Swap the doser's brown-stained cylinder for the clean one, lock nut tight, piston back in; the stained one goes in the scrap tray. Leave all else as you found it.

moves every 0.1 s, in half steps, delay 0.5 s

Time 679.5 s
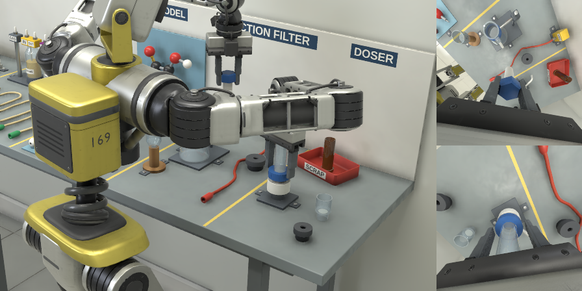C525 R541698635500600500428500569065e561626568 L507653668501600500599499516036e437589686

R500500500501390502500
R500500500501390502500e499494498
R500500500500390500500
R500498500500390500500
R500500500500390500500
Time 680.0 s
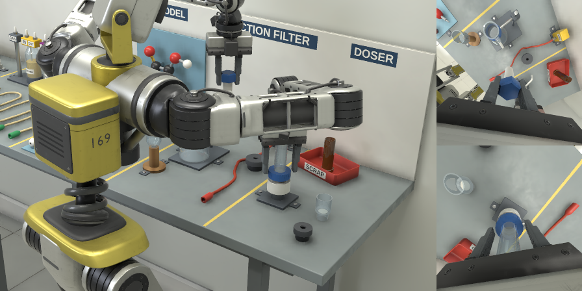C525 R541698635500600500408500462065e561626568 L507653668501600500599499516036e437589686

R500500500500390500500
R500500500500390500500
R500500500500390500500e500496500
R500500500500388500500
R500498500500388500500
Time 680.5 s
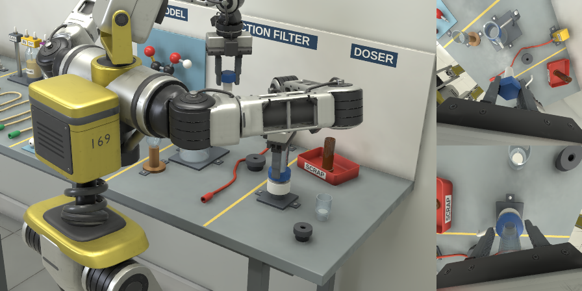C525 R541697635500600500486500401065e561625568 L507653668501600500599499516036e437590686

R500500500500390500500
R500500500500390500500
R500500500500390500500
R500498500500414500500e498492501
R500498500500460500500
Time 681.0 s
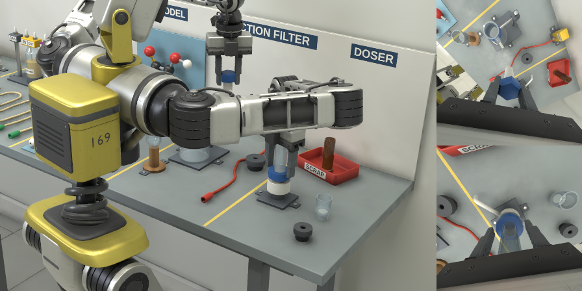C525 R541697635500600500572500431065e561625568 L507653668501600500599499516036e437589686

R500500500500490500500
hold
hold
R500500500500502500479
hold
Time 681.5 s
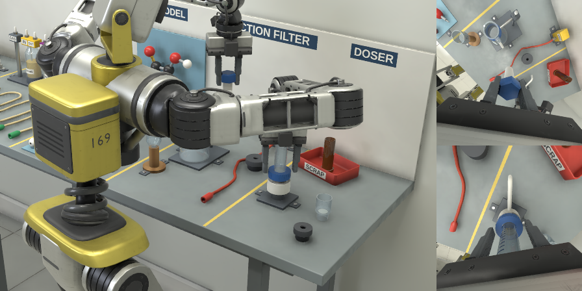C525 R541697635500600500599500514065e561625568 L507653668500600500599500516036e437589686

R500500500500500500500
hold
R500500500500524500500
R500500500500568500500
R500500500500600500500
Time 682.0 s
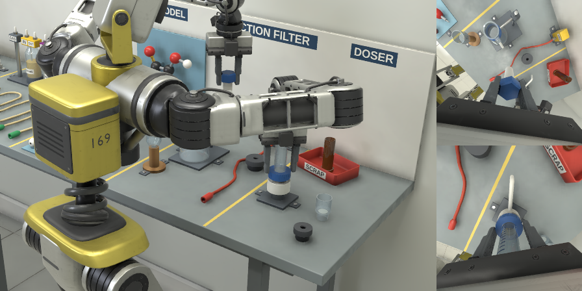C525 R541697635500600500599500514054e561624568 L507653668501600500599499516036e437590686

R500500500500610500500
R500500500500610500500
R500500500500610500500e498496504
R500500500500610500500
R500500500500610500500
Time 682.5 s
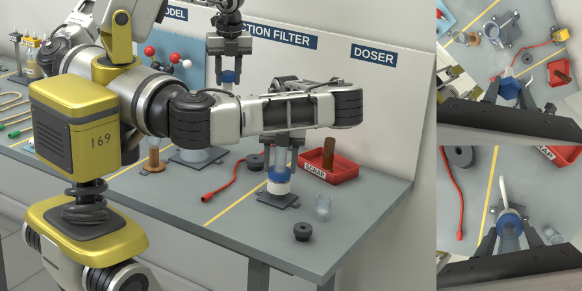C525 R541697635500600500596500471054e561625568 L507653668501600500599499516036e437590686

R500500500500612500500
R500500500500612500500
R498500501500610500500
R498500501500610500500e498496504
R498500501500610500500
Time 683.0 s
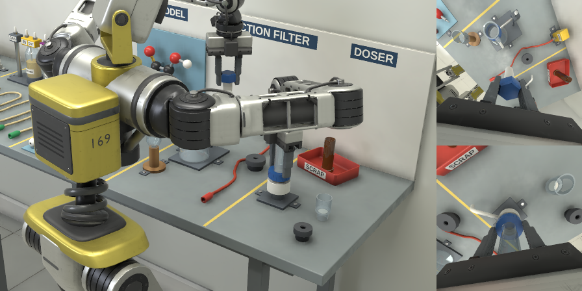C525 R541697635500600500533500406054e561625568 L507653668501600500599499516036e437590686

R498500501500610500500
R498500501500610500500
R500500503500612500500
R500500503500612500500e498496504
R500500503500610500500
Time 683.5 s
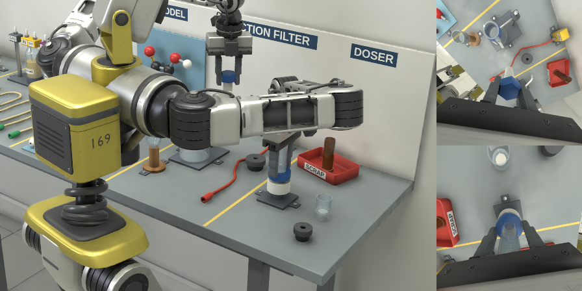C525 R541698634500600500435500424054e561625567 L507653668501600500599499516036e437590686

R501500502500610500500
R501500502500610500500
R501500502500610500500
R501500502500612500500e501498502
R501500502500612500500
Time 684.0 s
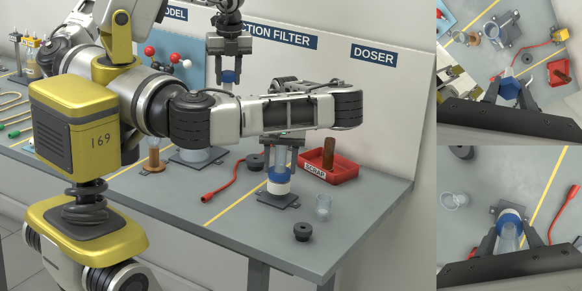C525 R541698634500600500402500518054e561625568 L507652668501600500599499516036e437589686

R501500502500610500500
R501500502500610500500
R501500502500610500500e501498502
R501500502500612500500
R500500500500612500500
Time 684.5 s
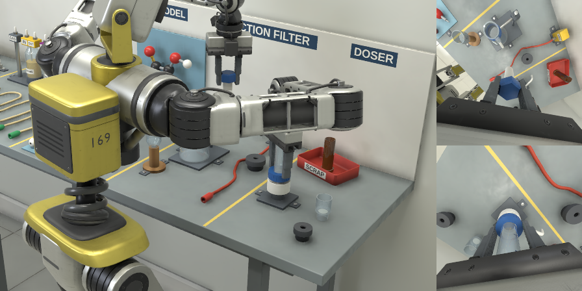C525 R540698634500600500467500594054e561626568 L507652668501600500599499516036e437589686

R502500499500586500500
R502500499500540500500
hold
hold
R500500500500500500510
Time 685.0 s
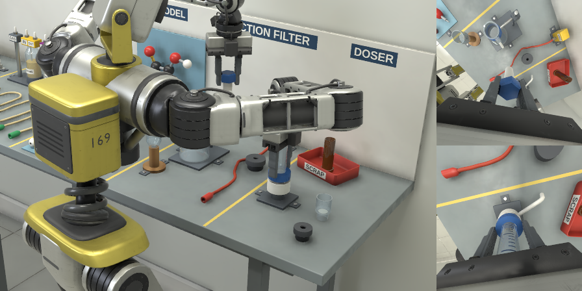C525 R540698635500600500565500576054e561626567 L507653668501600500599499516036e437589686

hold
hold
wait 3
R500500500500492500500
R500500500500456500500
R500500500500416500500
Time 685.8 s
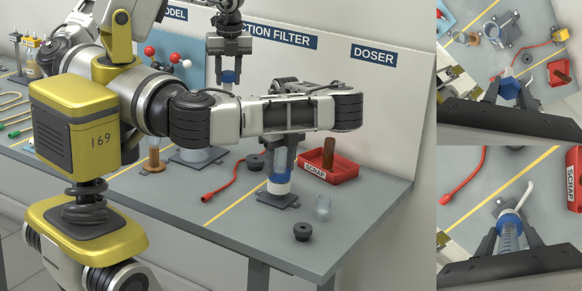C525 R540698635500600500584500555054e561626567 L507653668501600500599499516036e437589686

R500500500500396500500e500494503
R500500500500392500500
R500498500500392500500
R500500500500392500500
R500500500502392499500
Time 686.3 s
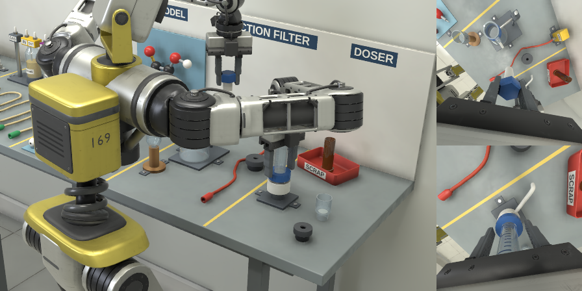C525 R541698635500600500575500566064e561626567 L507653668501600500599499516036e437589686

R500500500502392499500
R500500500500392500500e501494502
R500500500500400500500
R500500500500438500500
R500500500500478500500
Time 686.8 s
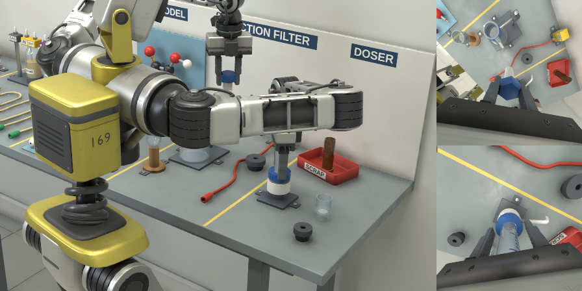C525 R541698635500600500474500597064e561626567 L507653668501600500599499516036e437589686

hold
hold
R500500500500500500479
hold
hold
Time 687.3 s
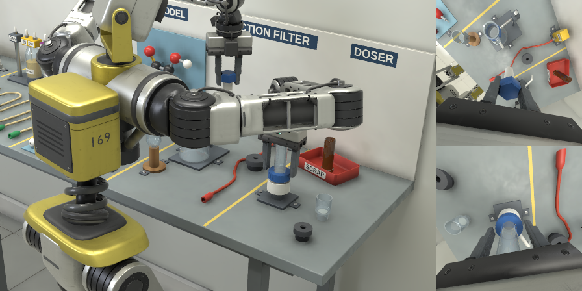C525 R541698635500600500414500551064e561625568 L507653668501600500599499516036e437589686

hold
R500500500500508500500
R500500500500546500500
R500500500500586500500
R500500500500604500500
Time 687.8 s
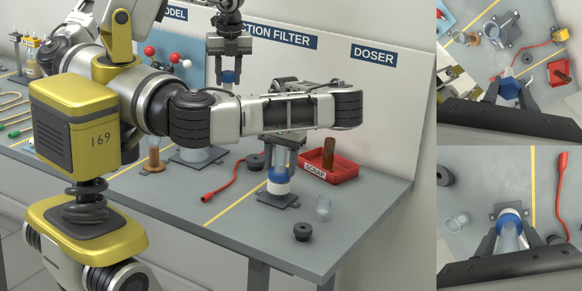C525 R541698635500600500413500550054e561625568 L507653668501600500599499516036e437589686

R500500500500608500500e501498502
R500500500500608500500
R500500500500606500500
R500500500500606500500
R498500501500608500500e501498502
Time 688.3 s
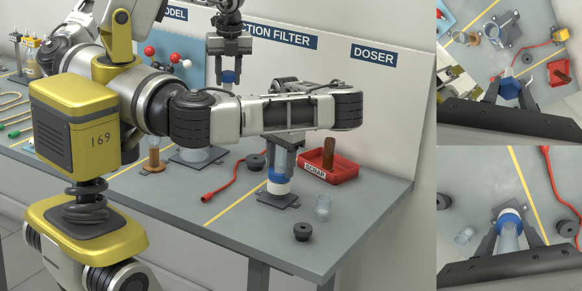C525 R541698635500600500451500587054e561626567 L507653668501600500599499516036e437589686

R498500501500608500500
R500500500500604500500
R500500500500570500500
R502500499500528500500
hold
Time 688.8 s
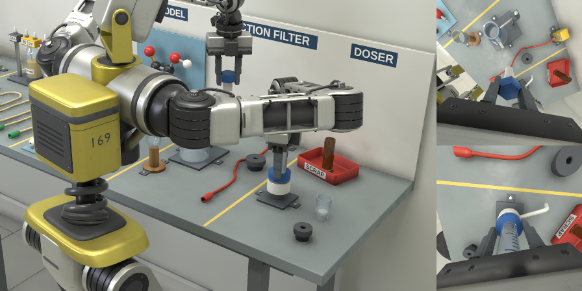C525 R541698634500600500547500589055e561626567 L507653668501600500599499516036e437589686

hold
R502500499500508500518
hold
hold
hold
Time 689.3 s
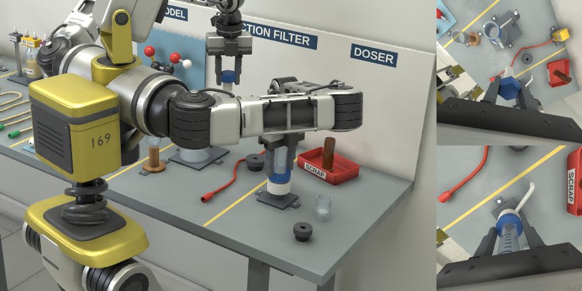C525 R540698635500600500581500558054e561626568 L507653668501600500599499516036e437589686

R498488501
R498470501
R500444500
R500418500500498500500e499456496
R503402497 L508498493500504500500
R509396495500498500500 L520496480500512500500
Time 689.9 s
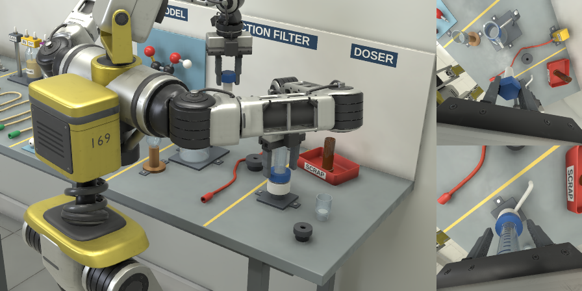C525 R541698634500600500583500555072e561626567 L507653668501600500599499516036e437589686

R534414484 L535494464500520500500
R570444468498498501500 L549492452500528500500
R597470456498496501500 L557492443500534500500
R606480451 L558492442500534500500
R606482451 L558492442500534500500
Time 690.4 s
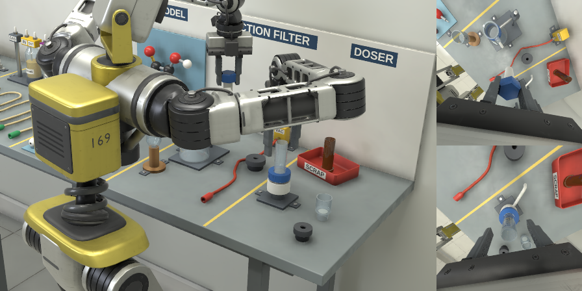C525 R541678634500600500583500556072e561615565 L508652667501600500599500514036e439590685

R604482452500498497500 L557492443500534500500
R598484455 L558492445502534499500
R588486458500498500500 L558492445500534500500
R570490468 L554500446500536500500
R545494479 L547516451499538498500
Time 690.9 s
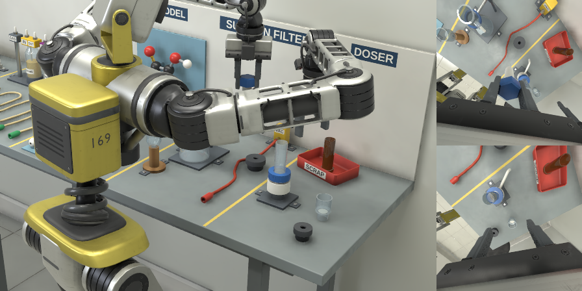C525 R563665624499600500582500558072e563614551 L522650653500600500599500485036e455592675

R523496490 L535526467499532498500
R509498498 L517528486502522499500
L503520497502512499500
L500510500
hold
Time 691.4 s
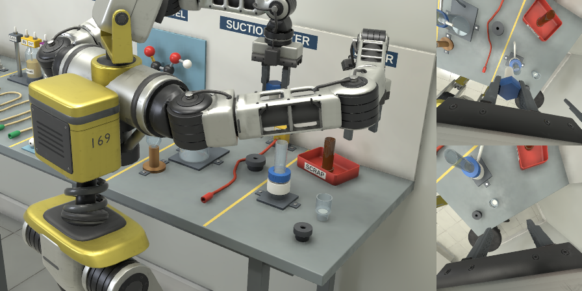C525 R585662614499600500581500559072e563614546 L536649639499600500590501456036e468596663

hold
hold
L497508500
L497518500
L498526501
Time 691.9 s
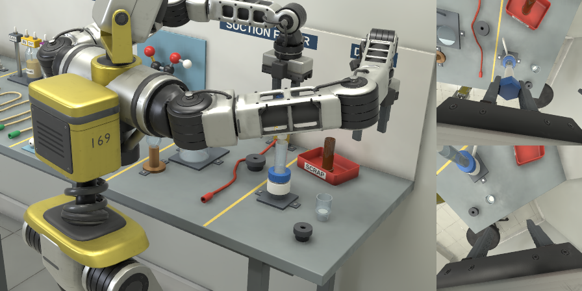C525 R588661613500600500581500559072e563614545 L541655635500600500580500440036e473600659

L501534502e501508502
Re497492497 L500552500
L500568500
L498572501
L498566501
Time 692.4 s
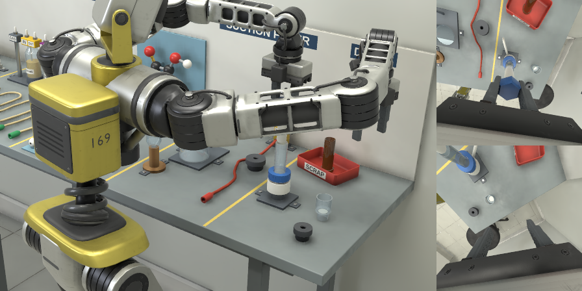C525 R588661613500600500581500559072e563614545 L540657635500600500580500441036e473601660

L498550501
L498530501
L498512501
L498502501
hold
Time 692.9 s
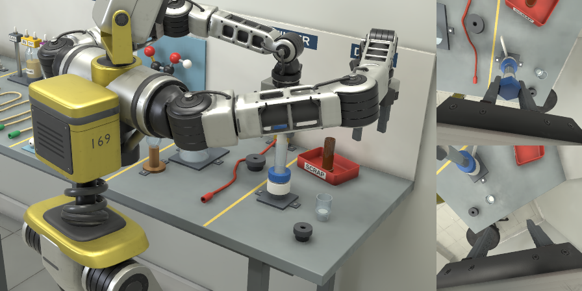C525 R588661613500600500581500559072e563613545 L540674635501600500580499441036e474607661

hold
L498500501500500500534
hold
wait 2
L502490499
L500474500
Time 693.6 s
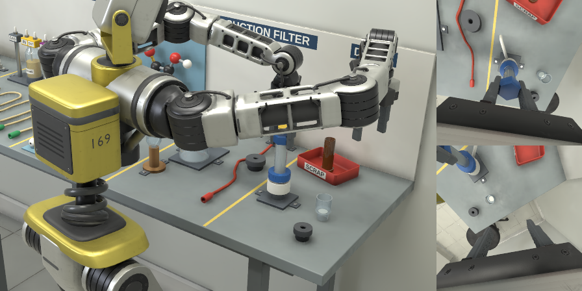C525 R588661613500600500581500559072e563613545 L540679635501600500580500441036e475611662

L500454500
L497432500
L480426499
L455434497
L439448497
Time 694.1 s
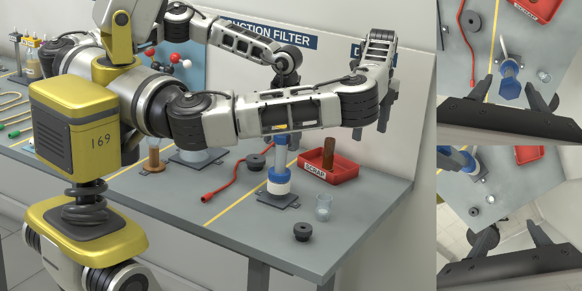C525 R588661613500600500581500559072e563613545 L540679635501600500581500441070e474610662

L434462497
L444476496e464468526
L462484496e476476512
L480492499
hold
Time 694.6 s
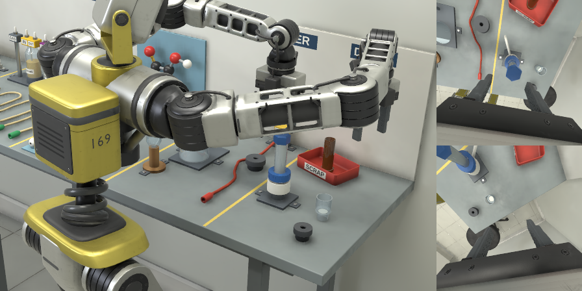C525 R588661613500600500581500559072e563613545 L536662634501600500580499441070e470601664

hold
hold
hold
hold
hold
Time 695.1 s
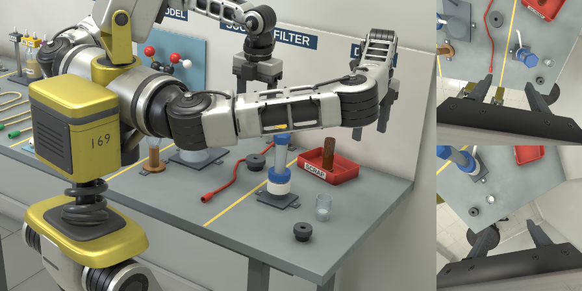C525 R588661613500600500581500559072e563613545 L523656634501600500580499441070e461593671

hold
hold
hold
hold
hold
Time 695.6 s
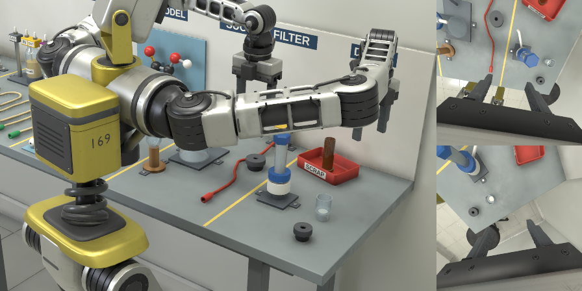C525 R588661613500600500581500559072e563613545 L523656634501600500580500441070e461593671

hold
hold
hold
hold
hold
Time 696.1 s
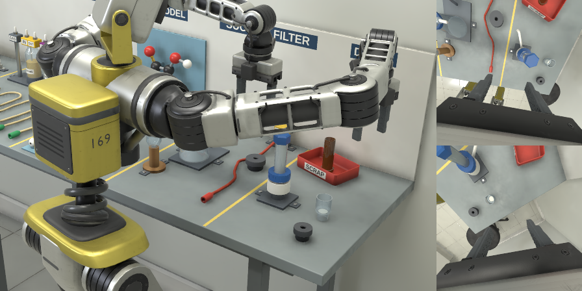C525 R588661613500600500581500559072e563613545 L523656634501600500580500441070e461593671

done
